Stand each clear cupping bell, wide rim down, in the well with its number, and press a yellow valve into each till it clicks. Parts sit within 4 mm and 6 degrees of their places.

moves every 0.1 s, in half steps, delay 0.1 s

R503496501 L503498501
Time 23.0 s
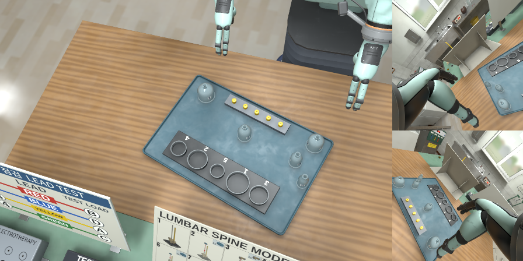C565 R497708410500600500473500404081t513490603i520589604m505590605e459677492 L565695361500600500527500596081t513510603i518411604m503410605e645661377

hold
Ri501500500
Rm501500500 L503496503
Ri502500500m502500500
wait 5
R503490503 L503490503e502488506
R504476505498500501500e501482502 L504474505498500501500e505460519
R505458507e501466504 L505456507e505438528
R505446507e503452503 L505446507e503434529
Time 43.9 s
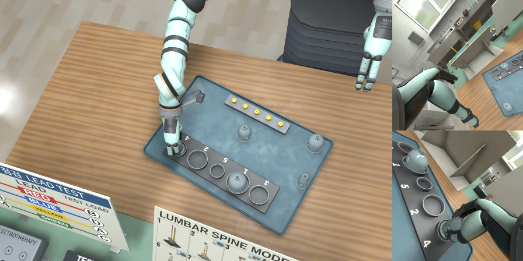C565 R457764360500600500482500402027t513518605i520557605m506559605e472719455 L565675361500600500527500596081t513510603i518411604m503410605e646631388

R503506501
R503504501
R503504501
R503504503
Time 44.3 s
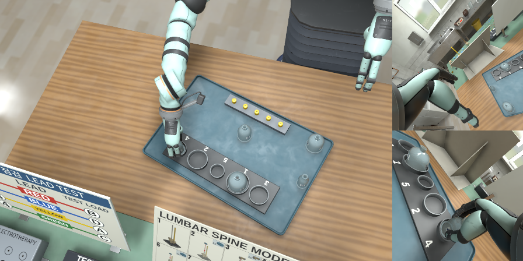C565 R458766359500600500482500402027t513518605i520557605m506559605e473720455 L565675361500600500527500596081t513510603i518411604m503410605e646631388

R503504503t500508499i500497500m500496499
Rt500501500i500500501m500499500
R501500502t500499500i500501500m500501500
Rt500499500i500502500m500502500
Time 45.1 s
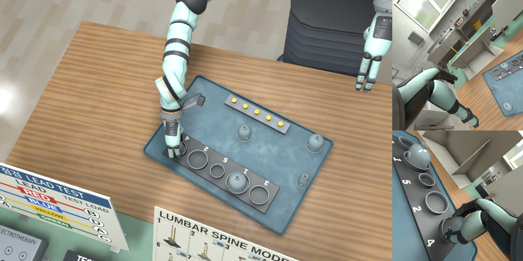C565 R458768360500600500482500402033t513515605i521560605m506562605e473720455 L565675361500600500527500596081t513510603i518411604m503410605e646631388

Rt500498500
hold
R503486501t500497500i499504500m500503500
R503466501t499496500i499506500m500505500
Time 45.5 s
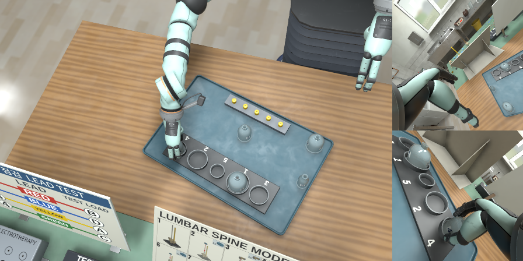C565 R458768360500600500482500402042t513511605i521566605m506567605e473720455 L565675361500600500527500596081t513510603i518411604m503410605e646631388

R505444502
R517426504
R540430510
R571462517
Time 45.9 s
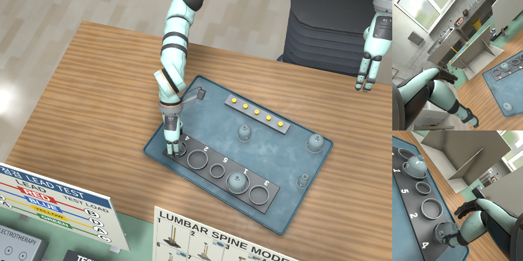C565 R459757360500600500482500402051t512508605i520571606m506571605e470717456 L565675361500600500527500596081t513510603i518411604m503410605e646631388

R595488523
R604496524
R604498524
R601498522
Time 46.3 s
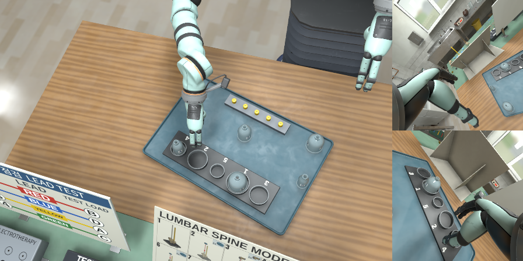C565 R478753364499600500481499402051t512508605i520572605m506572605e470719460 L565675361500600500527500596081t513510603i518411604m503410605e646631388

R599500521
R590500520
R575502516
R554502511
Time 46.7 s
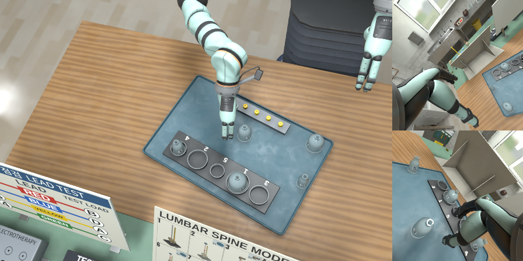C565 R498753369500600500481500402051t512508605i520572605m506572605e474724459 L565675361500600500527500596081t513510603i518411604m503410605e646631388

R533502508
R515502505
R505500502
hold
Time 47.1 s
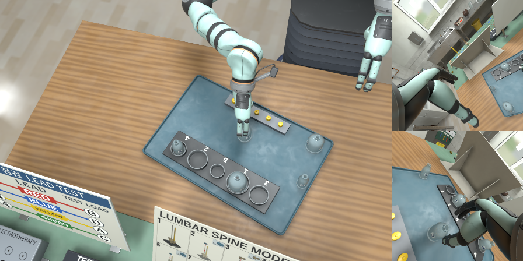C565 R506754370500600500482500402051t512508605i520572605m506572605e476726458 L565675361500600500527500596081t513510603i518411604m503410605e646631388

R503496501
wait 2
R501514502
R501534502
R501548504
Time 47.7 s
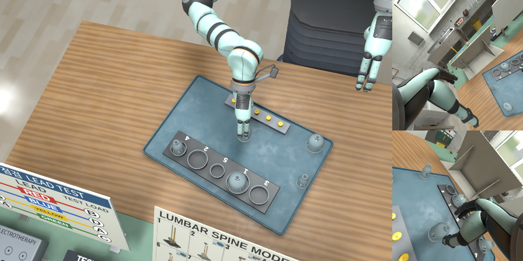C565 R507756370500600500482500402051t512508605i520572605m506572605e477727458 L565675361500600500527500596081t513510603i518411604m503410605e646631388

R503554503t500502500i500498500m500497500
R503546501t500504500i500496500m500495500
R501530502t500504500m500495500
R503514501t500504500i500496500m500495500
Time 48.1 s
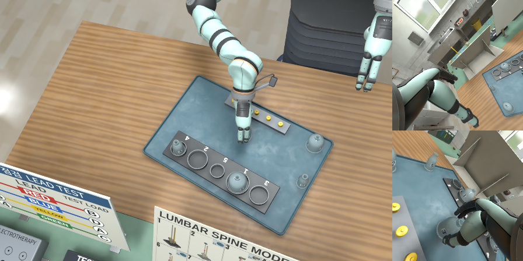C565 R507767370500600500482500402048t512509605i520570606m506569605e479731460 L565675361500600500527500596081t513510603i518411604m503410605e646631388

R503504501t500504500i500495500m500495500
Rt500504500i500495500m500495500
R501498504t500504500i500495500m500495500
Rt500499500i500495500m500500499
